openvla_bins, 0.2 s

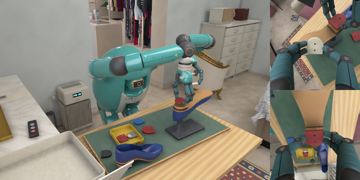R 223 40 1002, 0 91 41, 52 35 -78, 46, tips 0 -33 145, 12 30 146, -12 30 146. L 299 -38 1075, 18 96 -21, -94 23 23, 41, tips 0 29 145, 12 -28 146, -12 -29 146. Base. Camera 665, 0 -91 -41

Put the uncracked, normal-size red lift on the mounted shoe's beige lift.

128 132 130 128 128 128 62 128 128 128 128 128 128 128 128 128 128 128 128 128 128 128 52 128 128 128 128 128 128 128 128 128 128 128 128
